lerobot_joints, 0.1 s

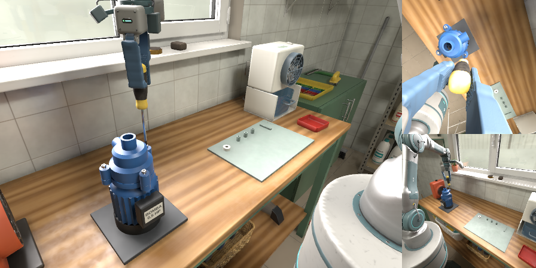R joints -48 23 86 0 71 161, 410 424 370, 0 0 -100, 92 -39 0, 29. Torso joints 271. Base. Camera -127 487 539, 81 -31 -50, -35 -94 3
{"j1.pos": -48.1, "j2.pos": 23.4, "j3.pos": 85.6, "j4.pos": 0.0, "j5.pos": 70.6, "j6.pos": 161.2, "grip.pos": 32, "t1.pos": 271.5, "forward.pos": 0.0, "left.pos": 0.0, "turn_left.pos": 0.0}

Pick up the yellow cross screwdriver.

{"j1.pos": -48.2, "j2.pos": 23.5, "j3.pos": 85.7, "j4.pos": -0.4, "j5.pos": 70.3, "j6.pos": 161.4, "grip.pos": 0, "t1.pos": 271.3, "forward.pos": 0.2, "left.pos": -0.1, "turn_left.pos": 0.0}
